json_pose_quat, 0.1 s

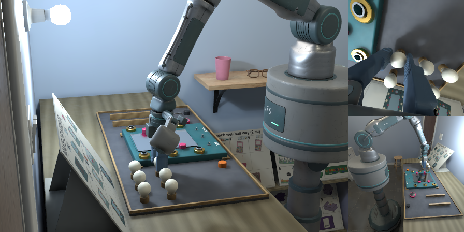R 604 157 46, 2 0 -100, -3 100 0, 33. Base. Camera 948 1399 663, -28 -90 -34, -96 29 1
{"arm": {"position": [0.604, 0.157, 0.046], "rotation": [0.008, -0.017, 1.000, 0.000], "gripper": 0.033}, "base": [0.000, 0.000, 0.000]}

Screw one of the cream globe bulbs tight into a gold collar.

{"arm": {"position": [0.604, 0.150, 0.073], "rotation": [0.005, -0.041, 0.999, -0.002], "gripper": 0.029}}
